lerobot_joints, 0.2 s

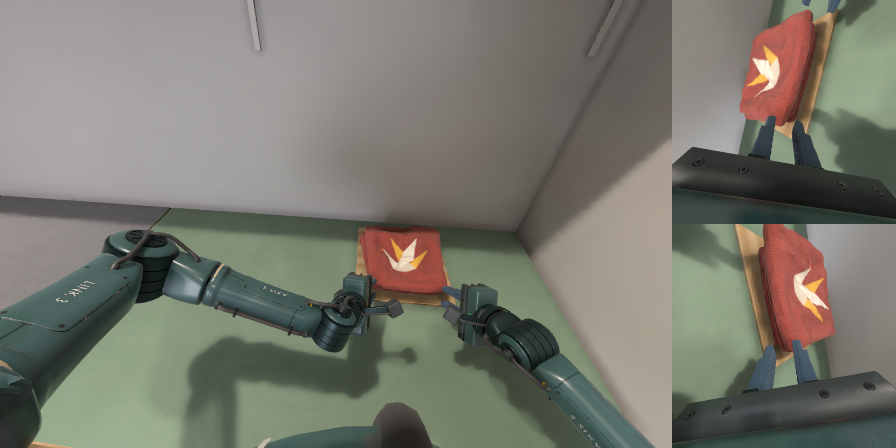R joints 13 34 -33 102 -157 38 -66, 539 -161 76, 76 36 -55, 56 7 82, 24. L joints 66 24 -110 101 -5 -62 24, 519 16 88, 82 -25 -51, -54 -7 -84, 24. Torso joints 466. Base. Head 11 39. Camera 113 17 605, 76 15 -63, 20 -98 0
{"right_j1.pos": 12.7, "right_j2.pos": 33.7, "right_j3.pos": -32.6, "right_j4.pos": 101.9, "right_j5.pos": -156.5, "right_j6.pos": 37.7, "right_j7.pos": -66.1, "right_grip.pos": 22, "left_j1.pos": 66.5, "left_j2.pos": 24.4, "left_j3.pos": -109.6, "left_j4.pos": 101.1, "left_j5.pos": -5.0, "left_j6.pos": -61.6, "left_j7.pos": 23.9, "left_grip.pos": 22, "t1.pos": 465.5, "forward.pos": 0.0, "left.pos": 0.0, "turn_left.pos": 0.0, "pan.pos": 11.4, "tilt.pos": 39.1}

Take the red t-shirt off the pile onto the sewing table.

{"right_j1.pos": 13.9, "right_j2.pos": 33.4, "right_j3.pos": -31.9, "right_j4.pos": 104.8, "right_j5.pos": -157.8, "right_j6.pos": 46.0, "right_j7.pos": -63.9, "right_grip.pos": 22, "left_j1.pos": 69.5, "left_j2.pos": 27.4, "left_j3.pos": -109.1, "left_j4.pos": 105.6, "left_j5.pos": -0.4, "left_j6.pos": -61.5, "left_j7.pos": 22.2, "left_grip.pos": 22, "t1.pos": 465.7, "forward.pos": 0.0, "left.pos": 0.1, "turn_left.pos": 0.0, "pan.pos": 11.4, "tilt.pos": 39.1}
